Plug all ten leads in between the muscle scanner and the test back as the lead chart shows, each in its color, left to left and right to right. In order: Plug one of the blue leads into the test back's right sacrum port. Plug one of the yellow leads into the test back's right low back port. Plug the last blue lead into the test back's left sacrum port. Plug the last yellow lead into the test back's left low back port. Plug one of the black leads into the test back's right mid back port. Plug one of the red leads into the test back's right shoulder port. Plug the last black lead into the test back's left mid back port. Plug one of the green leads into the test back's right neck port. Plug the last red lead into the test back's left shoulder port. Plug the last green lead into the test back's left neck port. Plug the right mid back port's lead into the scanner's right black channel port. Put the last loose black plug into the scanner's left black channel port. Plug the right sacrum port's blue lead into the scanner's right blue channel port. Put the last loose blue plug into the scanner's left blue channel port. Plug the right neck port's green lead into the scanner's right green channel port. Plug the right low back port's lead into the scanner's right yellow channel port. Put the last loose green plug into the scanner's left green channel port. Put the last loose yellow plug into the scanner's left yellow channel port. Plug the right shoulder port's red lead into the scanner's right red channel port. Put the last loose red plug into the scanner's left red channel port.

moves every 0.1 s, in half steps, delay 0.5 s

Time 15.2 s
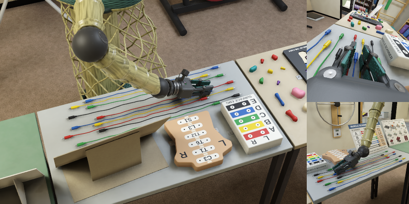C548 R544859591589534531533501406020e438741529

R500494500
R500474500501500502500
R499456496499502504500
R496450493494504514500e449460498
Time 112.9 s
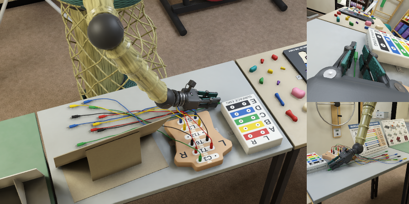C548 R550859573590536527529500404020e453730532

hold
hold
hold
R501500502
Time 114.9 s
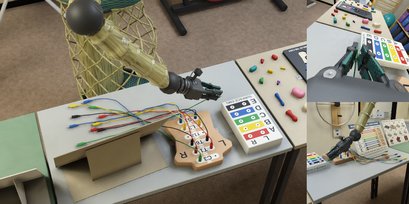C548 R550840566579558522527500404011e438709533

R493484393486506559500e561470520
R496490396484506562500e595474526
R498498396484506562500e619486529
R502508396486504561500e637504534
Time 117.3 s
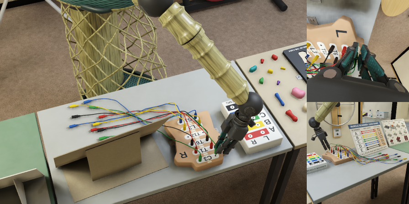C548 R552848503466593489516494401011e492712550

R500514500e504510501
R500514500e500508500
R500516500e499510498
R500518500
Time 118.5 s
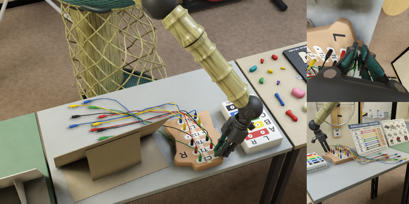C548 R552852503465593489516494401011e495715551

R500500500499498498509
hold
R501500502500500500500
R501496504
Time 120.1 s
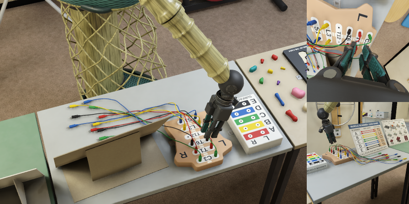C548 R536830512480597485539494408020e468686547

R430498531525446486500e358550483
R430498531525446488500
R428500532527444491500
R426502530528442495500
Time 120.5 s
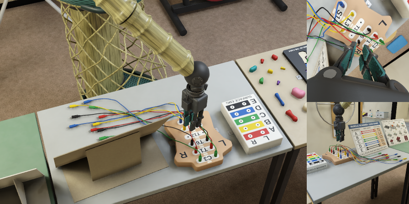C548 R522827518499600492569495428020e442684542

R424506533529442499500
R424506533530442501512
R424504533528442503500
R424506533528442508500e491520499
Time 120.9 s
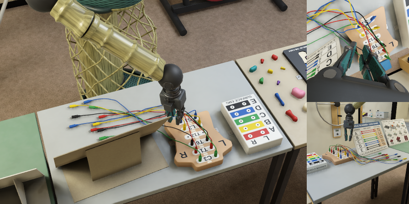C548 R504826526509598515594496467020e401701537

R424508531527442512500
R424508531528442514500
R422510532526442517500
R422510532523442520500
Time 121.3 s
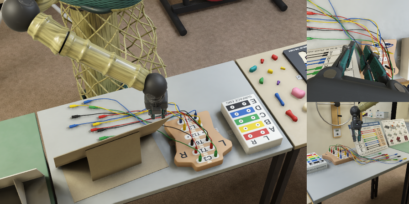C548 R487827532499593537599497510032e385716537

R424512531520440523500
R423514529518440524500
R425516528517442526500e568476489
R424518526516442529500e580476489
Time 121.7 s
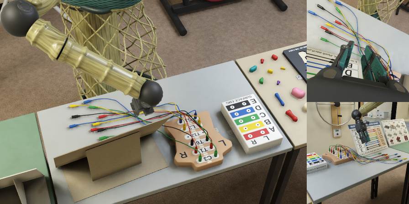C548 R470830539473583549586498551032e388717536

R424520525512442530500
R425524522507440529500
R426526520505440528500
R426530520501442529500
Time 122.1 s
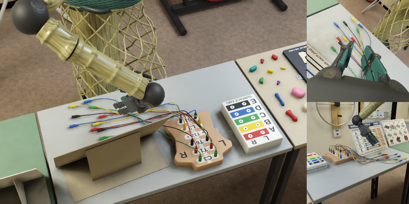C548 R454833545440569541556499583032e399712534

R421538523498446528500
R416544527498450526500
R418548526497466516500
R428550523
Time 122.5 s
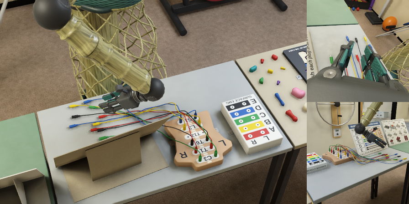C548 R437838551415551512514500599032e418709532

R445546513500498500500e489542493
R462536506e486534494
R480520504
hold
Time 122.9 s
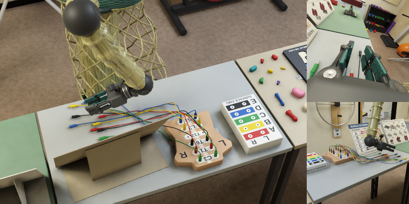C548 R420848556408535480479500598032e437718531

hold
hold
R500500500500500500488
R498502501
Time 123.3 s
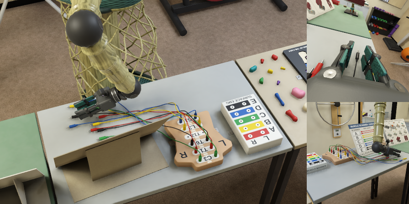C548 R410856558408535479478500598032e436725530

R495502504500502500500
R492502507
R491504505500502500500
R492508502
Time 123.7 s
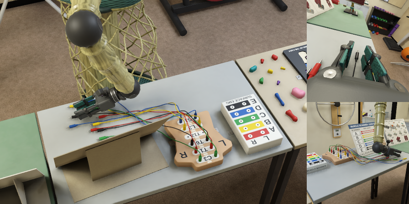C548 R410856558409535479478500598031e436725530

R494508500
R494508500
R494506500
R494506502
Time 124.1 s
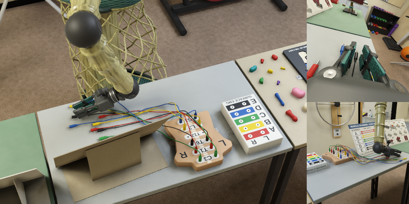C548 R409857559408535480479500598020e435726530

R496508501
R496508499
R500500500
hold
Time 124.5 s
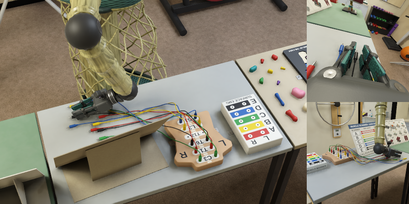C548 R407858559408535481479500598020e435727530

hold
hold
hold
hold
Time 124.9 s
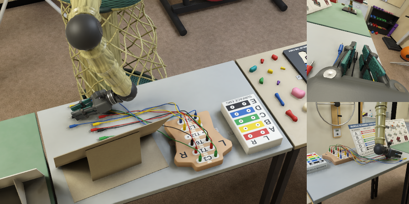C548 R407859559408535481479500598020e435728530

R500500500500500500490
R500500500499500498490
R500500500499500498482
hold
hold
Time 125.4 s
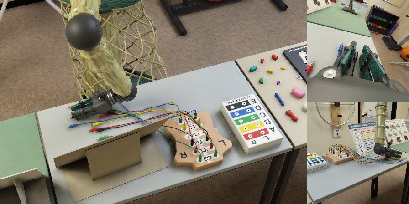C548 R407859559408535481479500598020e435728530

hold
R501496502
R504478501
R511454501500502500500
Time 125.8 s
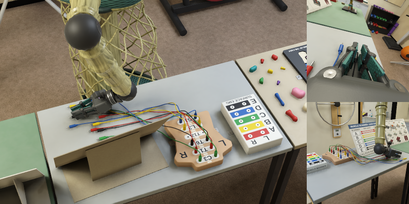C548 R407859559409535481479500598012e435728530

R528434503501510497500e492432509
R548422506500516494500
R569428505501518485500
R580444506503516476500
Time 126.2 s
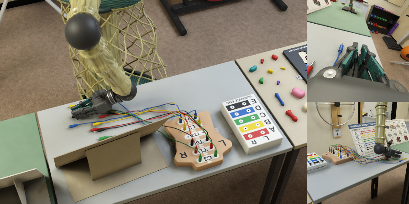C548 R407857559409536481479500598011e434726530

R588454505503516472500
R605458506502518466500e439460513
R620462507500518460500e439474511
R625470508499516458500
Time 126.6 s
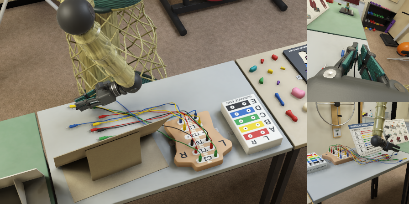C548 R417842559410543490489501599011e428709532

R626478508499514458500
R630482506499512456500
R632484504499508456500
R630486506497506457500
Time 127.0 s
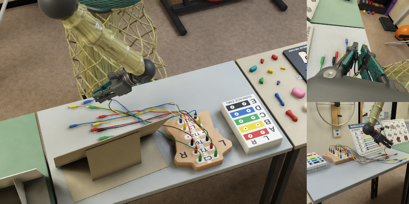C548 R440833560424565501502501600011e415699535

R630488506496502455500
R632490504496498455500
R631492502496496455500
R632494499496492455500
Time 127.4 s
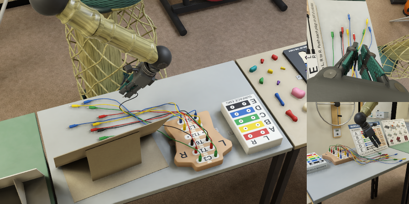C548 R468829561447585505510500599011e412698536

R632494499498490454500e529502499
R632494497498488454500e534500500
R632496493498484454500e532510496
R632502491500482454500e531522492
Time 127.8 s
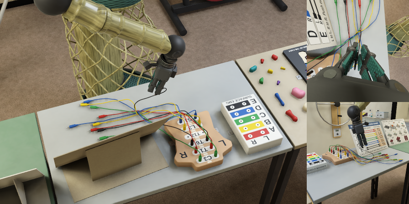C548 R496827562476597502510500600011e417698536

R630508487503480457500e535530491
R627518484503480463500
R618528487502482474500
R596542496501488485500
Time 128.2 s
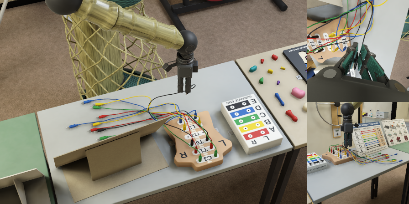C548 R525826561508600500500500600011e426698535

R571552504
R539550504
R516540503
R503522503
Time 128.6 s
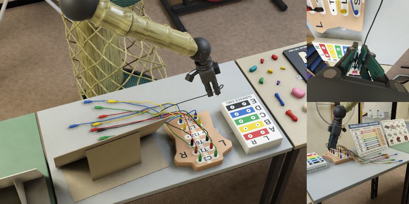C548 R552829558532595505486500599011e439704534

hold
R499502503
hold
hold
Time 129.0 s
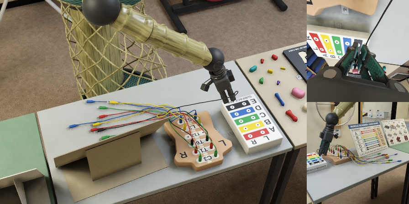C548 R563840559534594506484500599011e451709535

hold
hold
hold
hold
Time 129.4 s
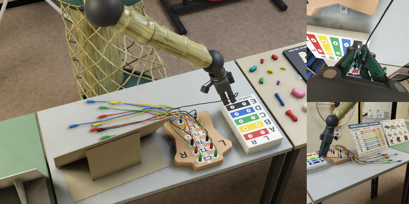C548 R563841559535594506484500599011e452709535

hold
R500504500
R500508500
R500510500
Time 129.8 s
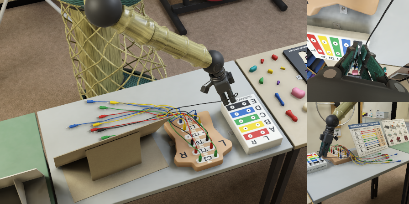C548 R563841559535594506484500599011e452709535

R500510500
R500510500
R501508502
R501508502
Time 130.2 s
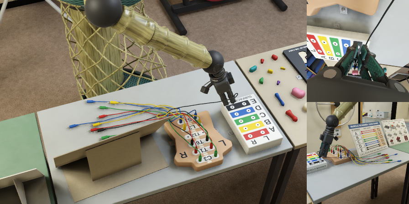C548 R562842559535594506484500599011e452710535

R499508503
R499510503
R500510500
R500510500
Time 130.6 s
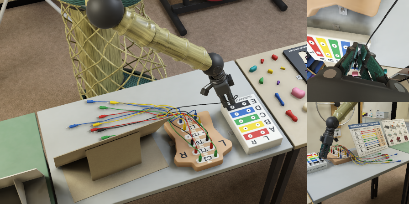C548 R562844558535594506484500599011e453711535

R501512502
R501512502
R501514502
R500516500
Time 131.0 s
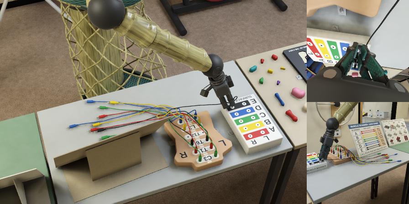C548 R562846558535594506484500599011e454712535

R500520500
R500518500
R500500500500500500500
R500500500501500502500
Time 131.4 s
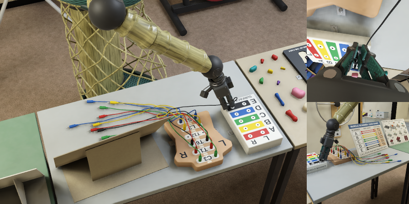C548 R562847559535593505484500599011e455712535

hold
R501500502
hold
hold
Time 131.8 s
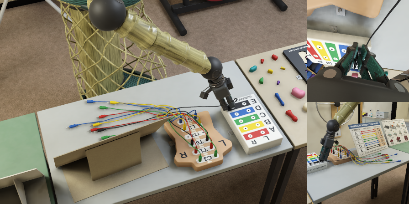C548 R562848558536593506484500599011e455713535

R501500502501498502515
R501500502501498502509
hold
hold
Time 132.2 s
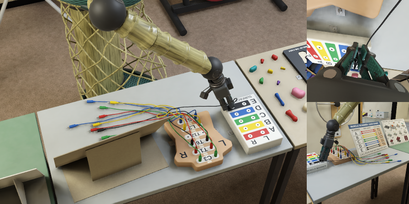C548 R562848558535593506485500599011e455713535

R498498501
R487482500
R472464497500502500500
R450444495498508501500
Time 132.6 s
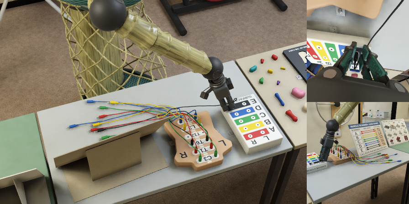C548 R562848558535594506484499599020e455713535

R432436490499516504500
R412438488499520521500
R399448486498520539500
R391462487499518549500
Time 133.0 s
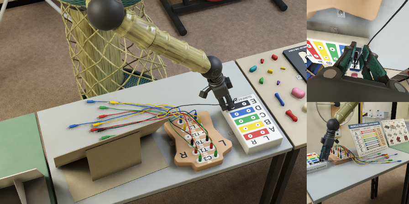C548 R560846558535594506484499599020e453712534

R384476485501516554500
R379488484501514556500
R377498483501510556500
R377506485504504558500
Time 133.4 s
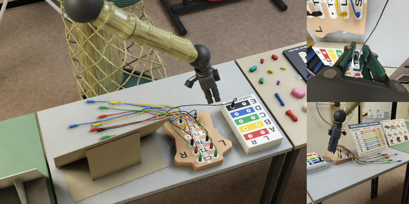C548 R541831555522598501498500600020e435701534

R379510484504500558512
R381516484501496556500
R381520484501490556500
R381524484502486558500
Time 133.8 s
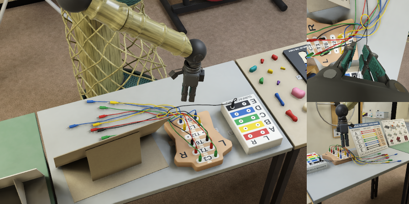C548 R514828552483599501508500600020e432695536

R383530483499482557500
R388536484497478556500
R388540484495474556500e587550501
R391546483492472553500e587566501
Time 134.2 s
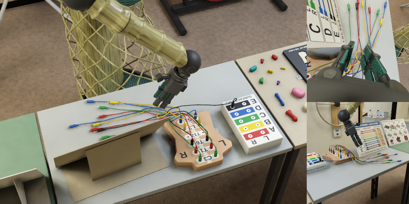C548 R488831548446584502504500600032e438694537

R398552483491472545500
R413552486494478527500
R432550490495486512500
R450542495
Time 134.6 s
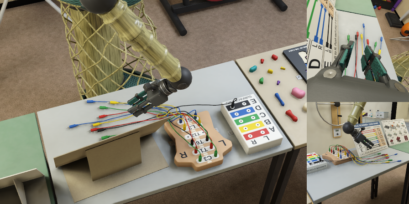C548 R463839544417555490488500599032e454701537

R466532498
R485518499
hold
R501498502
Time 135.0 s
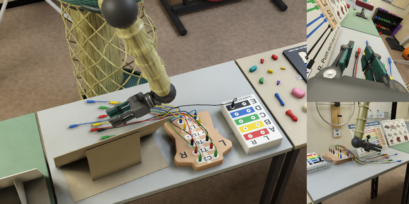C548 R444850541410535475473500596032e465715537

hold
hold
hold
R498500501500500500483
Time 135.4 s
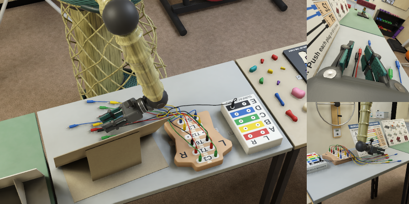C548 R439855540410535474472501596032e465718536

R494500500
R490502501
R488502502
R488502502
R490502501
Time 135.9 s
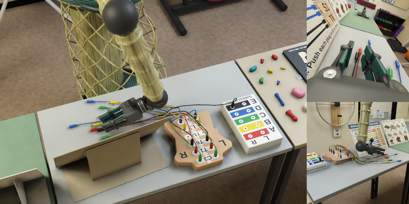C548 R439855540410535474472501596032e464718536

R492504501502500499500
R496506501
R500508500
R502508499
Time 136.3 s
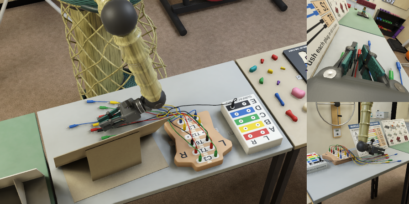C548 R437856540410535474472501596015e463719536

R501508502
R501508502
R500508500
R500508500
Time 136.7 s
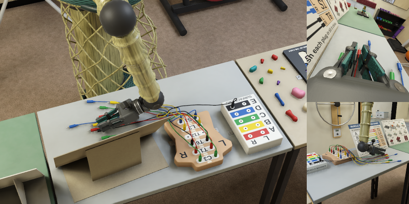C548 R436857540410535474472500596015e463720535

R500498500
R500498500
hold
hold
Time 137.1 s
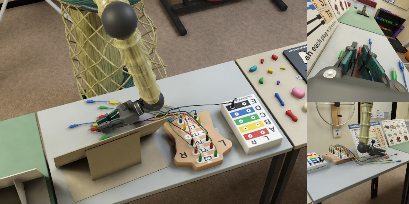C548 R436859540410535474472500596015e464722535

hold
hold
R500500500500500500485
hold
